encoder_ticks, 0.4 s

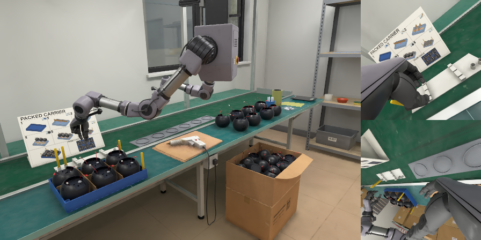R joints 16 25 95 90 -99 107, 477 -184 247, -6 98 18, 0 18 -98, 88, tips 15 -5 124, 25 98 125, 5 98 126, -15 98 122, -38 95 107. L joints 37 10 67 29 -73 -34, 658 307 161, 0 0 -100, -87 49 0, 27, tips 15 -26 124, 22 -68 125, 5 -68 125, -11 -40 66, -27 -38 59. Torso joints 540. Base. Camera -224 1266 605, 32 -90 -29, -95 -32 -4
2226,2330,3126,3076,916,3262,88,15,-5,124,25,98,125,5,98,126,-15,98,122,-38,95,107,2472,2167,2806,2377,1214,1658,27,15,-26,124,22,-68,125,5,-68,125,-11,-40,66,-27,-38,59,540,0,0,2048

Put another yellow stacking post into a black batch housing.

2224,2333,3127,3079,916,3262,88,15,-5,124,25,98,125,5,98,126,-15,98,122,-38,96,106,2469,2165,2810,2376,1213,1660,28,15,-25,124,22,-68,125,5,-68,125,-12,-41,65,-27,-38,59,540,74,59,2048
